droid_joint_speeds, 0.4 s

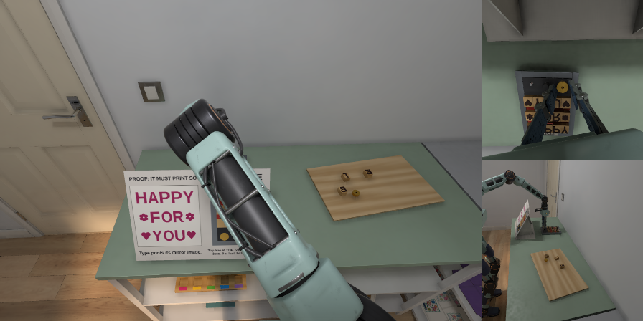R joints -37 67 -33 68 37 55 165, 615 207 855, -1 0 -100, -24 97 0, 31. Torso joints 427. Base. Camera 1 133 1566, 71 -2 -71, -3 -100 0

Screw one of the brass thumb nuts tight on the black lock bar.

[0.14, -0.13, 0.29, 0.02, -0.36, -0.06, -1.41, 0.77, 0.000, 0.000, 0.000, 0.000]
